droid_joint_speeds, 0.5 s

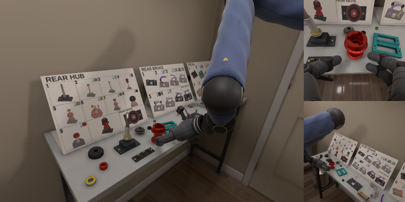R joints 114 35 -142 135 -79 -51 -49, 681 -356 49, 66 -34 -67, -47 -88 -1, 60, tips 0 -42 168, 15 40 169, -15 40 169. Torso joints 674. Base. Camera 548 162 421, 34 -86 -38, -92 -39 7

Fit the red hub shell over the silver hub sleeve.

[-0.02, -0.06, -0.10, -0.03, 0.07, -0.08, 0.03, 0.61, 0.000, 0.000, 0.000, 0.000, 0.000, 0.000, 0.000, 0.000, 0.000, 0.003, 0.000, 0.000, 0.000]
